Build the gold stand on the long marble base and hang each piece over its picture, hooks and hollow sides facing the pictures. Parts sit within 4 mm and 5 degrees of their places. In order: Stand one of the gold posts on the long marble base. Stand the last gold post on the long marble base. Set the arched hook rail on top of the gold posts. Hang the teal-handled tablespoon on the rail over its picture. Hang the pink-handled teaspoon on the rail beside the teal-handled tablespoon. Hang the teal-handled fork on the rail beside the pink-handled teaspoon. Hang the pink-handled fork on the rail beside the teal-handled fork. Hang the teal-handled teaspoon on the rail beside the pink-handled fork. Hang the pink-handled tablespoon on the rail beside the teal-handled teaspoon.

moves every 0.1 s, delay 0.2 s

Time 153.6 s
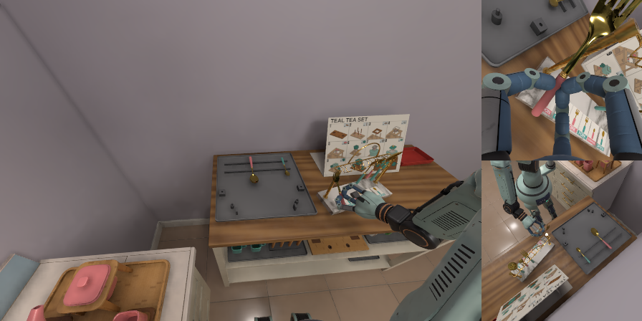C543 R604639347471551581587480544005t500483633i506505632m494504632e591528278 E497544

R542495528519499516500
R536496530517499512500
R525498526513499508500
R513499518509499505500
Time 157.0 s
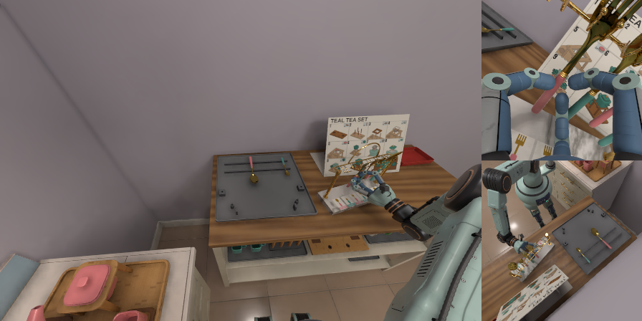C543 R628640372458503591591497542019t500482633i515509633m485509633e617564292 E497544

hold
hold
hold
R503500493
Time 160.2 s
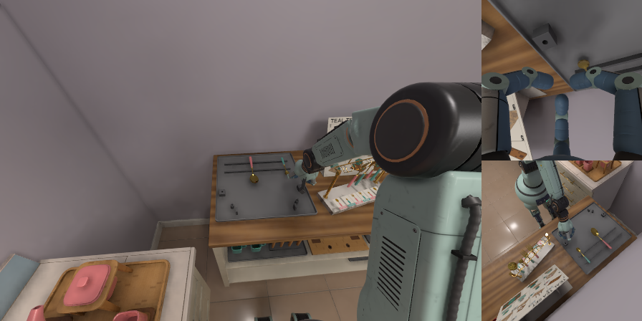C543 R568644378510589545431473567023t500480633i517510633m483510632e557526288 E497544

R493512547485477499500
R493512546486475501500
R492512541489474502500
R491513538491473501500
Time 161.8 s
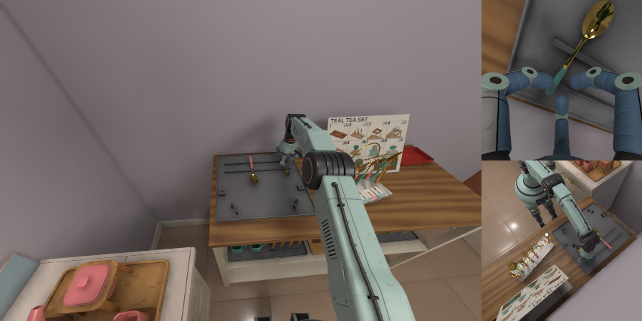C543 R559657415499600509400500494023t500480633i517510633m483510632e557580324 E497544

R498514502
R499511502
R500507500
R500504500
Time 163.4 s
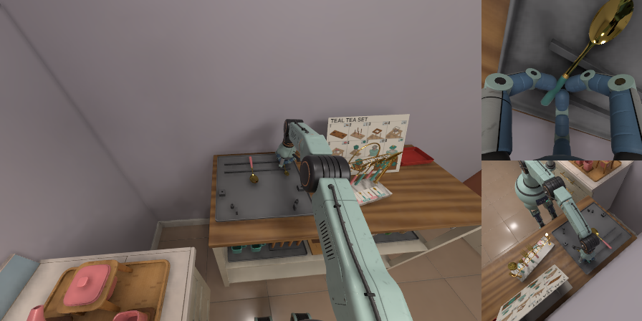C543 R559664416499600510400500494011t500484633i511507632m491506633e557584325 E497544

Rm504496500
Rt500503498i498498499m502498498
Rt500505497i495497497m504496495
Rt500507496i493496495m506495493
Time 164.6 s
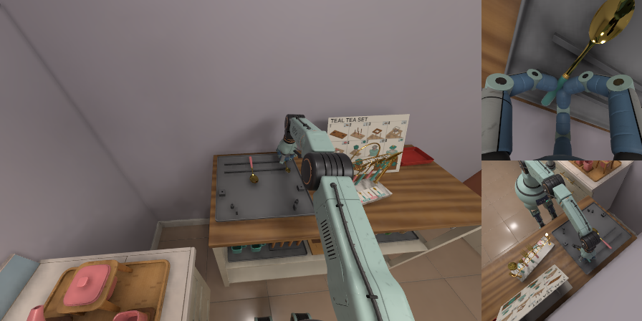C543 R559657416499600510400500494005t500485632i509506630m495505631e557581325 E497544

hold
hold
hold
R503497498502505499500
R506493495504512498500
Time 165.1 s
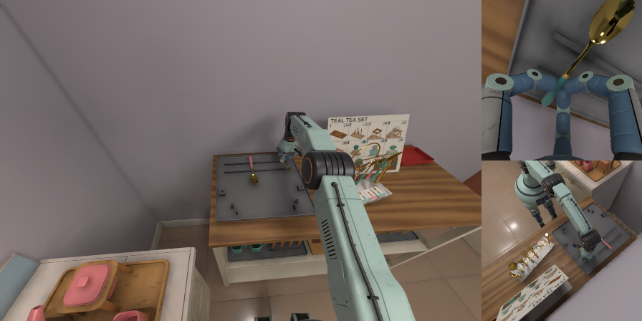C543 R559655416499600510400500494005t500485632i509506630m496505631e557580324 E497544

R509488489506518498500
R511485484509523498500
R512483480512525498500
R510483477513524500500
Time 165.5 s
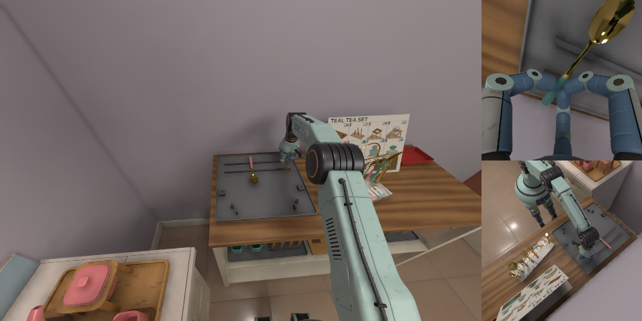C543 R561652414503599515401502510005t500485632i509506630m496505631e557568321 E497544

R508484473514523502500
R508484470515522504500
R506484468516521507500
R505485466516520510500
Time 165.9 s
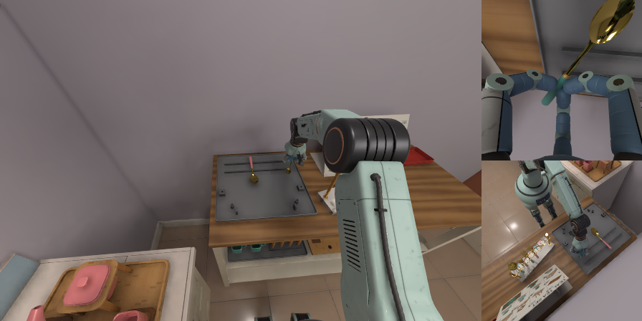C543 R566645405512594532411496545005t500485632i509506630m496505631e556546308 E497544

R504487466515518512500
R504487466515518514500
R503488466514517516500
R503489466513515517500
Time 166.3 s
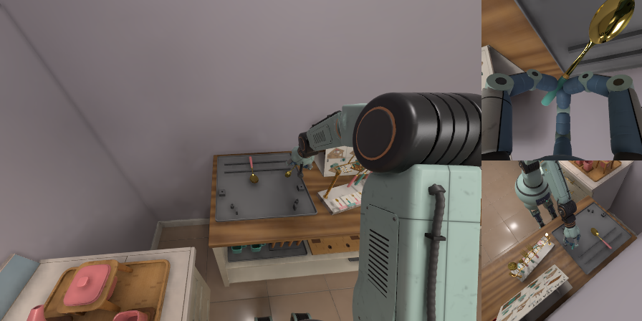C543 R569638391511585551430471565005t500485632i509506630m496505631e557529293 E497544

R503490468512515519500
R502492469511514521500
R503493469510513522500
R505493471510513522500
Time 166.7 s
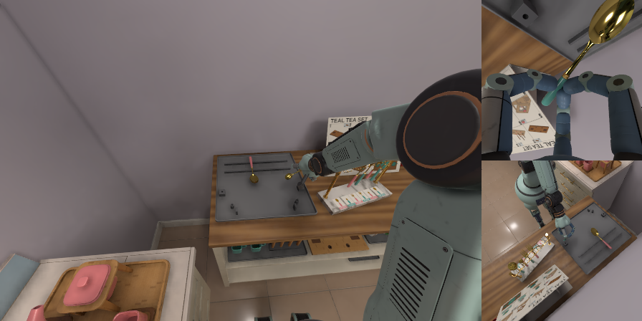C543 R570632377505575566459442570005t500485632i509506630m496505631e558520279 E497544

R506494473509513523500
R508495475507513524500
R509496478506512524500
R511497480506512524500
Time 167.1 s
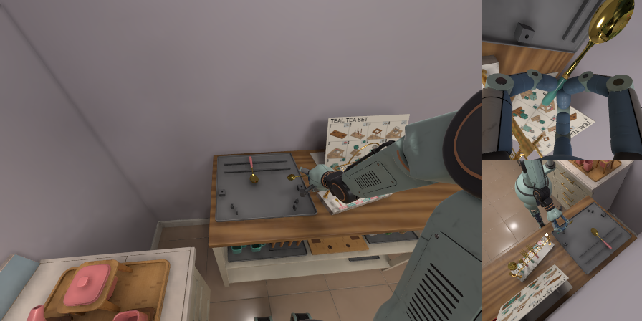C543 R572629364495564576496423564005t500485632i509506630m496505631e560516271 E497544

R513498482505512524500
R515499484505512525500
R517499487505511525500
R519500490504510525500
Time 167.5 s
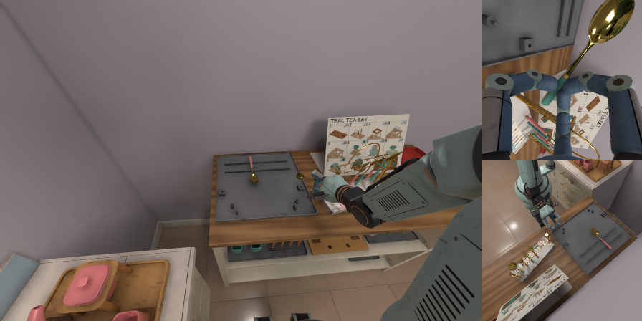C543 R576627355488554583536424555005t500485632i509506630m496505631e564516269 E497544

R522502492504510525500
R524503495504510525500
R529504499505509526500
R533505503506508526500
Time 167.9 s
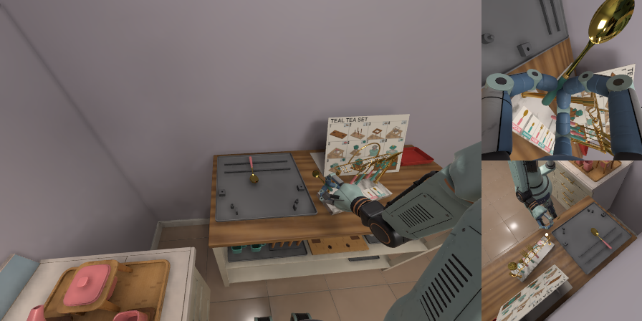C543 R584627350483543589570442541005t500485632i509506630m496505631e573519273 E497544

R539507507507506526500
R543509512509504525500
R546510517510502522500
R546510519510500518500
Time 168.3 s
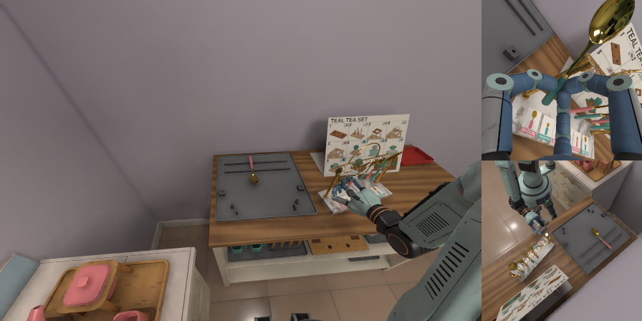C543 R599628351479528594592473528005t500485632i509506630m496505631e589528280 E497544

R536508516508499512500
R524506511506499507500
R512503506
R504501502501500501500
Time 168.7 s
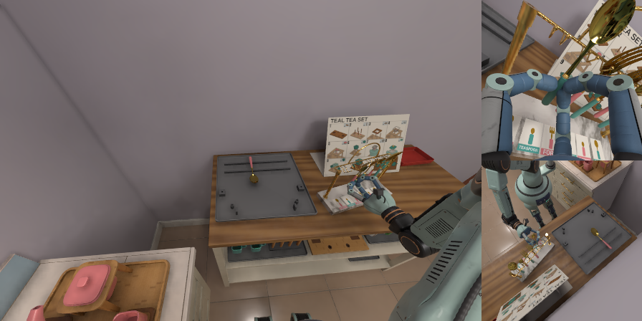C543 R617632359474509596596496526005t500486632i509506630m496505631e606545286 E497544

hold
hold
R499499505500499499500
R498498509500497500500
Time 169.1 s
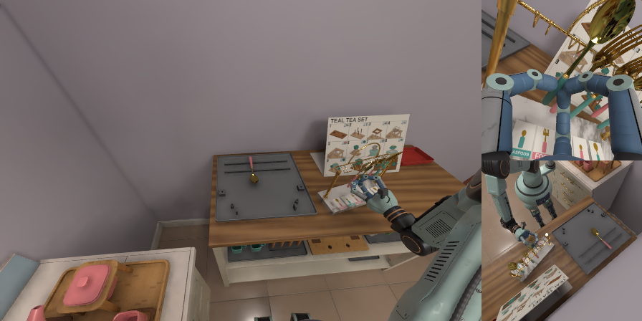C543 R620632361473506596596498527005t500486632i509506630m496505631e609548287 E497544

R497498512500497500500
R496500514500497500500
R496501513
R497503511
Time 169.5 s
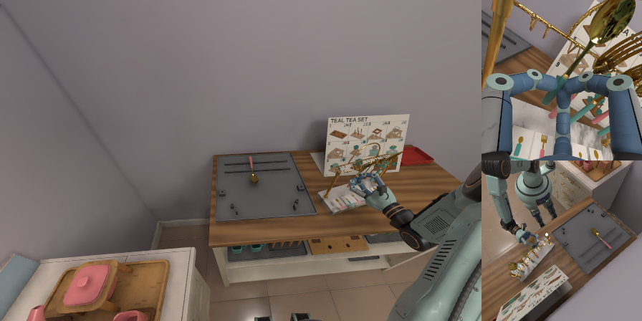C543 R620632364470506595595498530005t500486632i509506630m496505631e608549288 E497544

R498507507
R499510503
R500511501
R500511500
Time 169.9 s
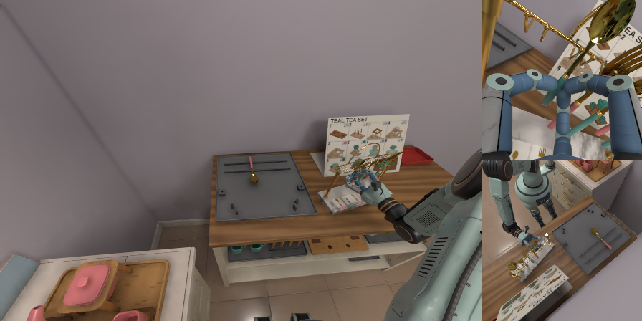C543 R618633369468506595595498532005t500486632i509506630m496505631e608551291 E497544

R500509500
R500505500
R500502500
hold
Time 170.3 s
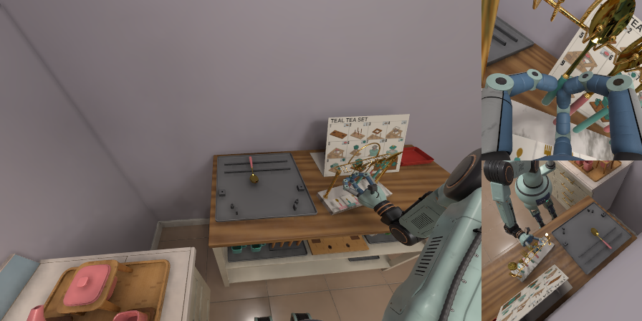C543 R618638369469506595595498532005t500486632i509506630m496505631e609555292 E497544

hold
Rt500505497i497497498m503495496
Rt500502499i500499500m498499499
Rt500499500i505502502m492502501
Rt500498500i506503502m490503501
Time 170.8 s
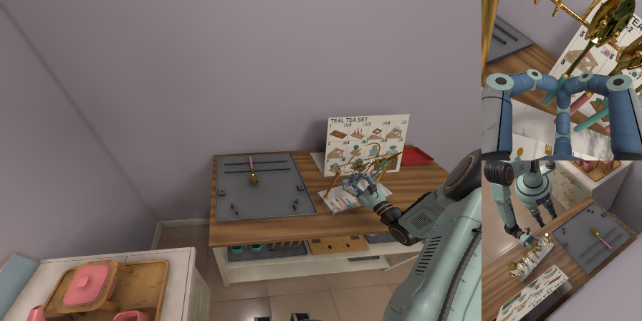C543 R618639369469506595595498531005t500485632i509506631m495505631e609555293 E497544

Rt500498500i507503502m490503501
Rt500498500i504502501m493502501
Rt500499500i501500500m498501500
hold
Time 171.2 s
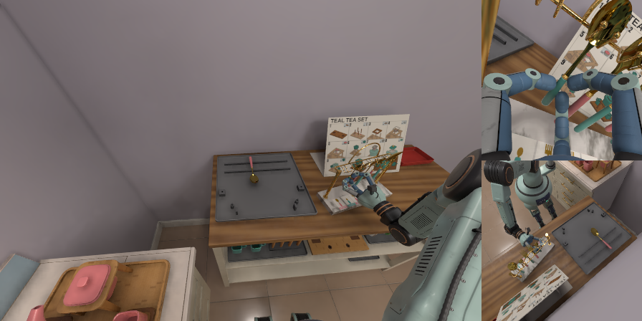C543 R618639369469506595595498531017t500483633i514509633m486508632e609555293 E497544

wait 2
R502500493
R503499484500500499500t500498500i502501500m499501500
R498497476498500497500
R488496471495500494500
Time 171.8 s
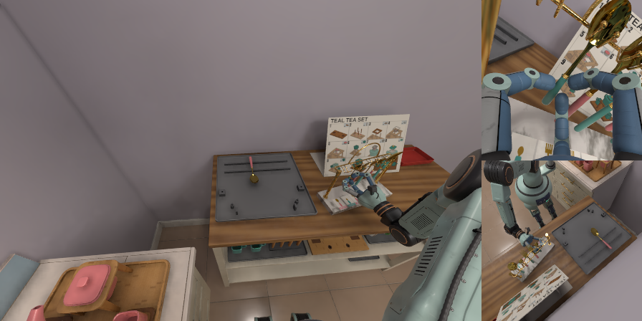C543 R618639368469506595595498531018t500483632i515508633m485509632e610555292 E497544

R472495472491499489500
R457495476489497483500
R451496481488495478500
R451497485489493476500
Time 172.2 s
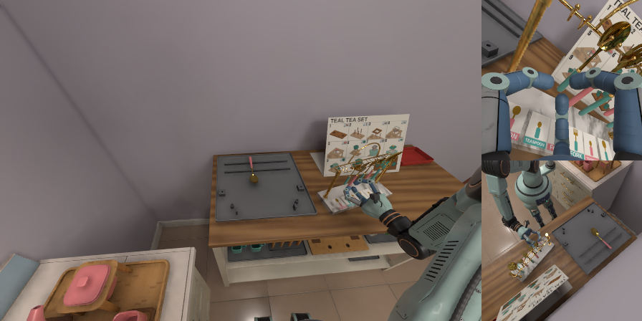C543 R613637356470516594594491532022t500481632i517509633m484510632e606545286 E497544

R455497491491491475500
R459498496492489474500
R463499501493489475500
R466500504495488475500
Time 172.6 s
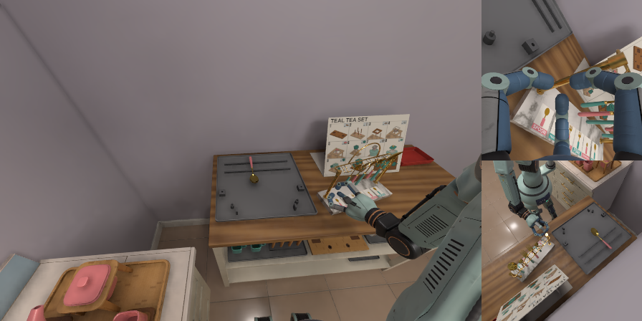C543 R594637349472537588585468541022t500481632i517510633m484510632e588529281 E497544

R468501507496487475500
R470501510496486476500
R472502513497486476500
R474503515497486477500
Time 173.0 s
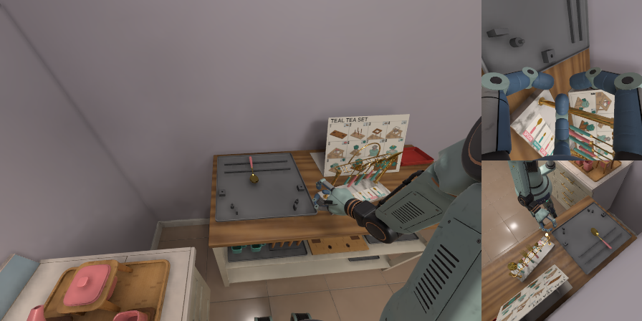C543 R577637350476557579555441559022t500481632i517510633m484510632e572521277 E497544

R474504518497485477500
R475503520497484476500
R476504522496484477500
R477505524496484478500
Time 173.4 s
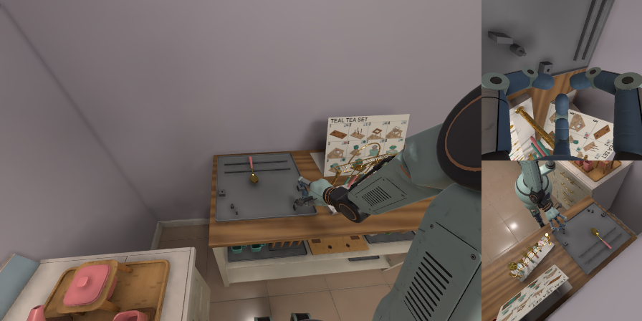C543 R565639356482568571516430570022t500481632i517510633m484510632e563519276 E497544

R477506526495483478500
R477506527494484479500
R481505523494487483500
R485505519495489487500
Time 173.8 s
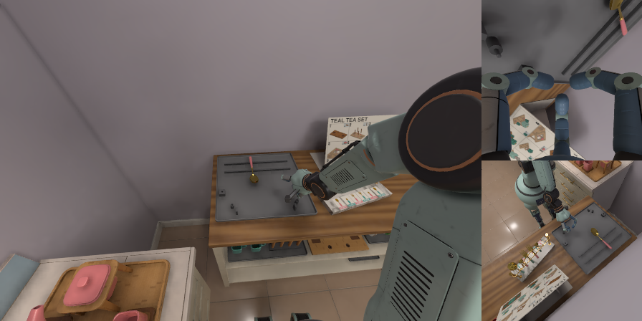C543 R555641367491577563474437573022t500481632i517510633m484510632e556520280 E497544

R487504518495489489500
R487505521495489488500
R483507526493486487500
R479508531490484486500
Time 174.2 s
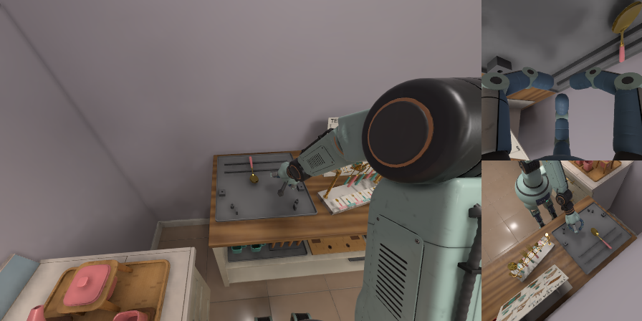C543 R548643376497583555448452570022t500481632i517510633m484510632e552524286 E497544

R476509536488482487500
R475511538487479488500
R473512537486478490500
R473511536486477493500
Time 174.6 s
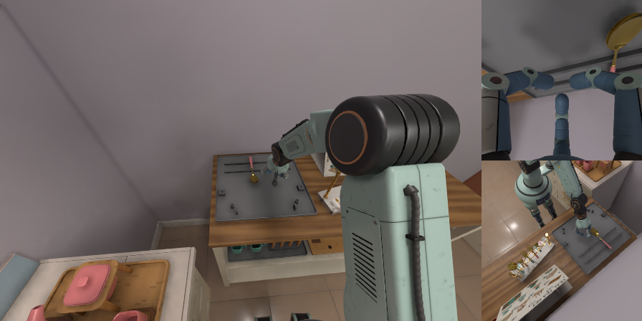C543 R539647389503590543424474560022t500481633i517510633m484510632e547534297 E497544

R472511534486476495500
R472511531488475496500
R472511527490475498500
R474510522493476499500
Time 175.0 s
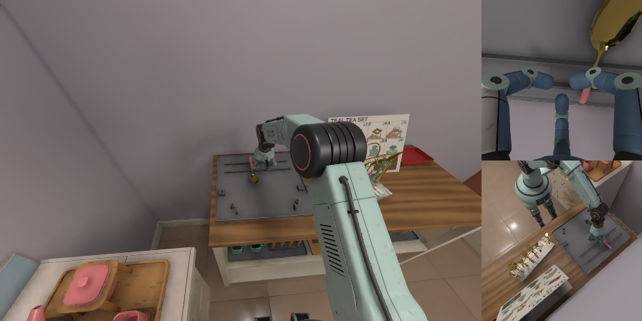C543 R528652402503597525407493537022t500481632i517510633m484510632e540554313 E497544

R481507515496481499500
R487503509498487500500
R494501504500494500500
hold
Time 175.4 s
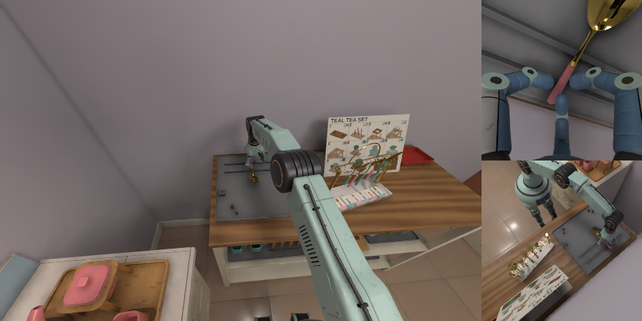C543 R516657412500599511400501499022t500481632i517510633m484510632e535580322 E497544

hold
R501499501500500500500
hold
R500501500
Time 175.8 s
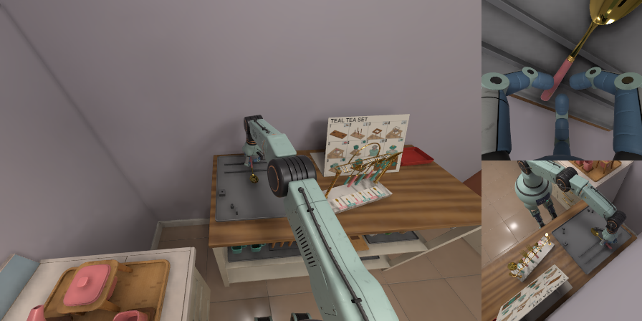C543 R514658413500599510400501494022t500481632i517510633m484510632e534584323 E497544

R500504497499500500500
R500506495497499500500
R500510494497499501500
R499512495497500501500
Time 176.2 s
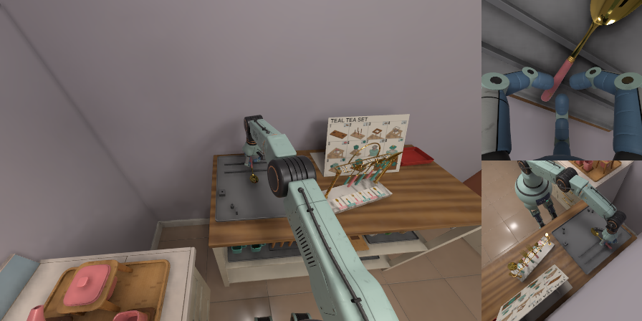C543 R514658413500600510400501494022t500481632i517510633m484510632e534584323 E497544

R499509497498500500500
R500507499
hold
R500501500
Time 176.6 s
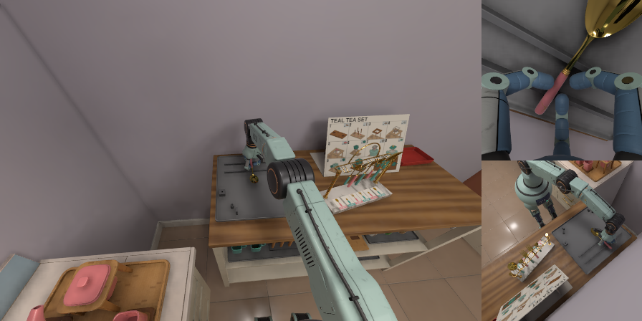C543 R514662411499600505400500493022t500481632i517510633m484510632e534587324 E497544

Rt500505500i496498500m504497500
hold
Rt500505500i496498500
Rt500499500i496497500m504497500
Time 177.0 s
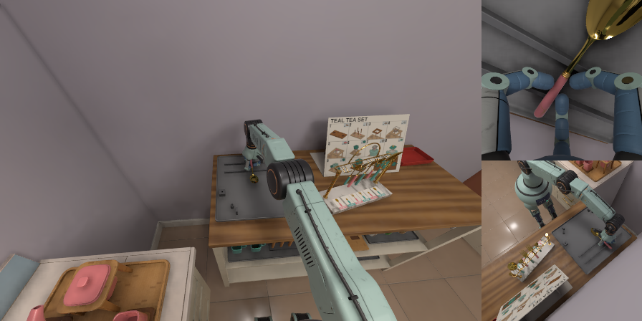C543 R514663411499600505400500493022t500481633i517510633m484510632e534588324 E497544

Ri496497500m504497500
Ri495497500m505497500
Ri495497500m505497500
Ri495497500m505497500
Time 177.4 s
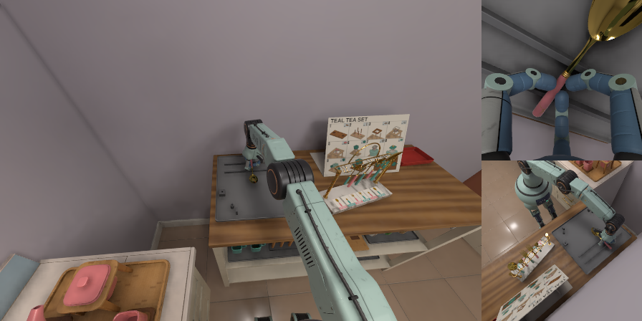C543 R514663411499600505400500493012t500483633i511507633m489507633e534588324 E497544

Ri495497499m505497499
Rt500502499i498499498m502499498
Rt500505498i496498496m504498496
hold
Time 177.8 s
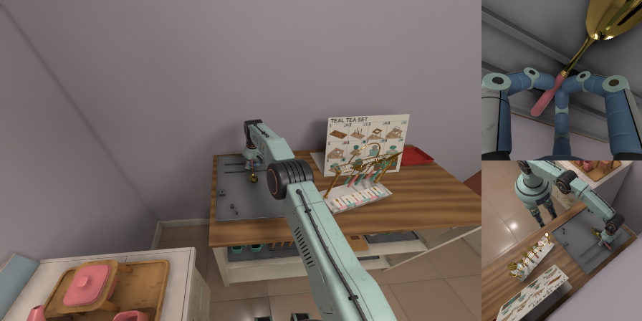C543 R514663411499600505400500493007t500482633i507504634m493504634e534588324 E497544

R500499500t500505498i495497496m505497496
R500495500
R500490500
R500485500
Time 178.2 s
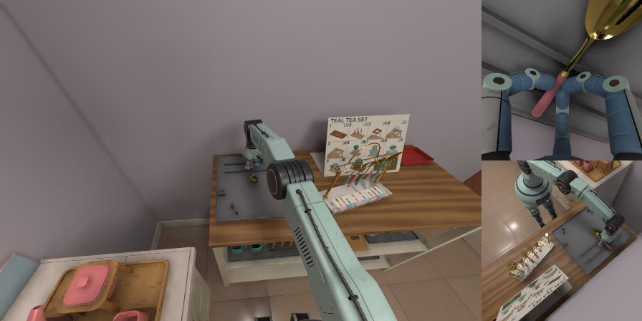C543 R514663411499600505400500493006t500483633i507505633m493505633e534588324 E497544

R500482500
R500484500
R500490500
R500496500
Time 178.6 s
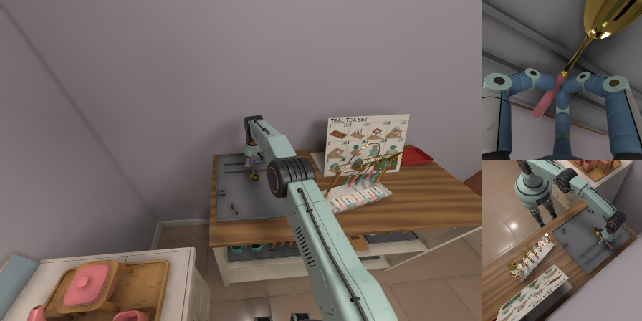C543 R514657411499600505400500493006t500484633i507505633m493505633e534585323 E497544

hold
hold
R501500500500501500500
R507499498501506500500
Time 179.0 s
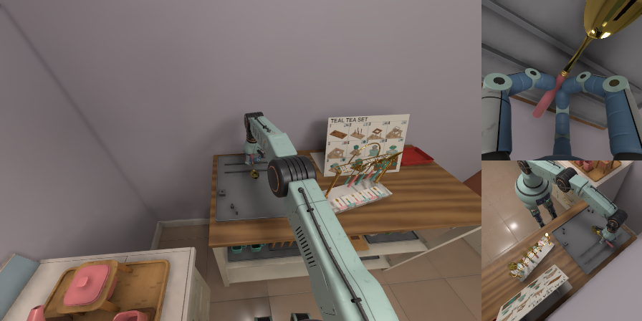C543 R514655411499600505400500493006t500484633i507505633m493505633e534584323 E497544

R514498496503512500500
R522494490506519500500
R528493484508524500500
R531490478511525500500
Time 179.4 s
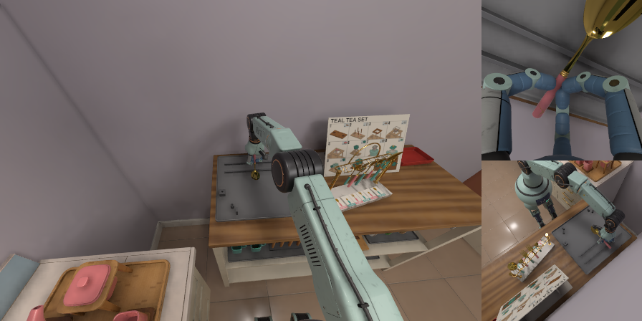C543 R518654409500600509400500506006t500484633i507505633m493505633e536577322 E497544

R531489472513524501500
R529488467515523503500
R528489463516522506500
R526488461515521509500
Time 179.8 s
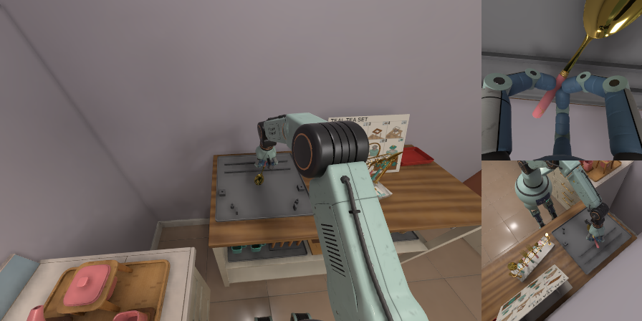C543 R532650400505596526409493541006t500484633i507505633m493505633e542551311 E497544

R524488460515520511500
R523488461514519514500
R522489462513518516500
R522489465511517518500
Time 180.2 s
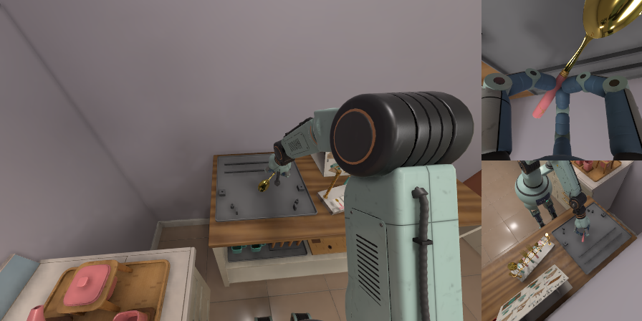C543 R543644384502588548429468562006t500484633i507505633m493505633e548530294 E497544

R520490467510516520500
R519491469508516522500
R519492471507515522500
R520493474506515523500
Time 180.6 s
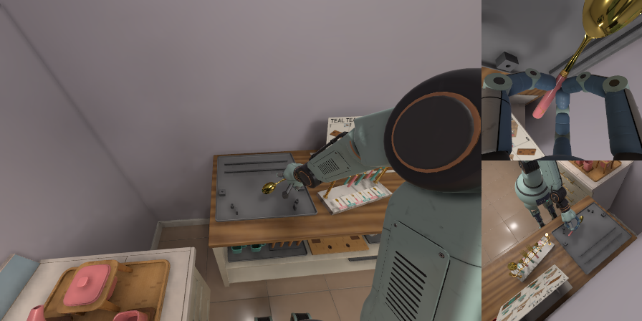C543 R553639369492577563460440569006t500484633i507505633m493505633e554521280 E497544

R520493477505515523500
R521493479504514524500
R522493481504514525500
R522495483503513524500
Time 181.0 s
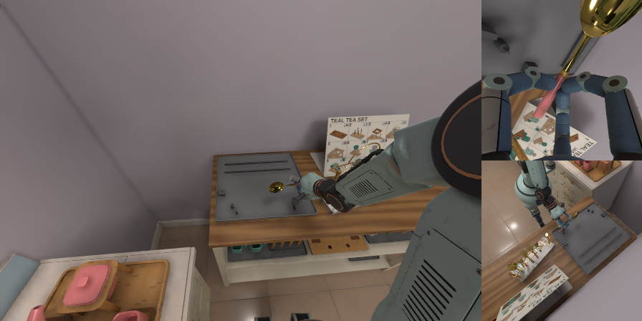C543 R561635358482567572500427568006t500484633i507505633m494505633e559517273 E497544

R522496486503513524500
R524497488503513525500
R525498490503512525500
R526498493503510525500
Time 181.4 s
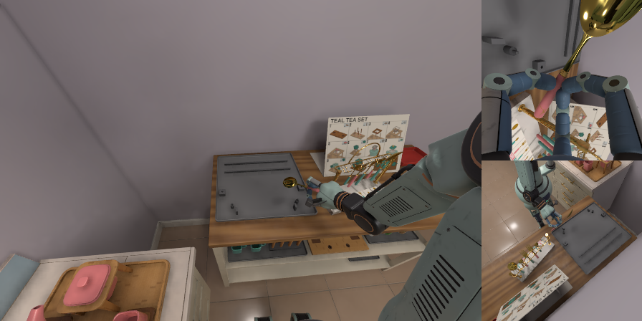C543 R571632351474555580540431560006t500484633i507505633m494505633e566518273 E497544

R527499495504509526500
R529500498505509526500
R532501501505508526500
R534502505506506526500
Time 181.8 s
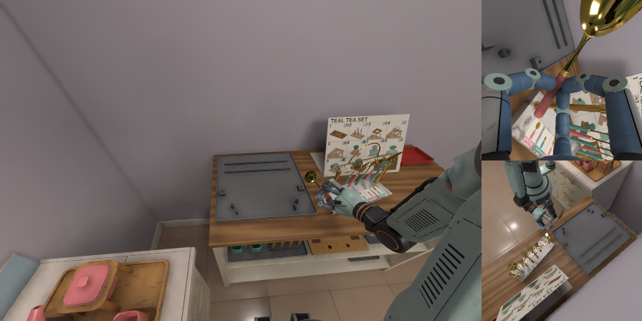C543 R582631348468539586573452549006t500484633i507505633m493505633e579523277 E497544

R536503508508504527500
R539505513509502526500
R540506515510500524500
R532506513509499518500
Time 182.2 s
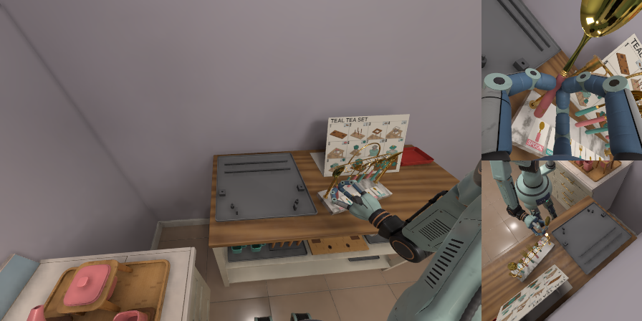C543 R597631351463517591590481539006t500484633i507505633m493505633e596535284 E497544

R522505510507499512500
R510502506504499506500
hold
hold
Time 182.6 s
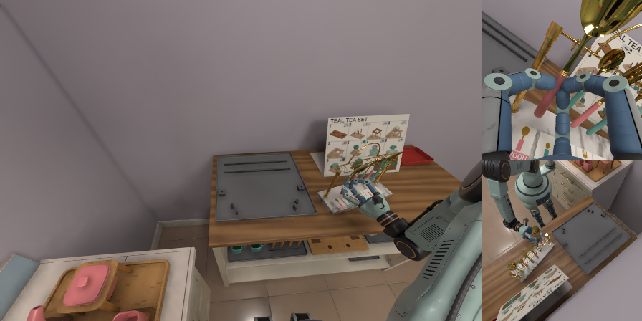C543 R610633357460497591591500540006t500484633i507505633m493505633e610551289 E497544

R499499504
R498499509500501500500
R497499513
R497499514
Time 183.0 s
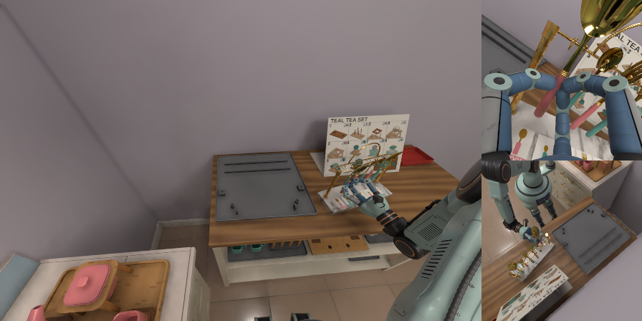C543 R610632358460496591592500540006t500484633i507505633m493505633e611553290 E497544

R497501512
R497504510
R498507507
R499509503
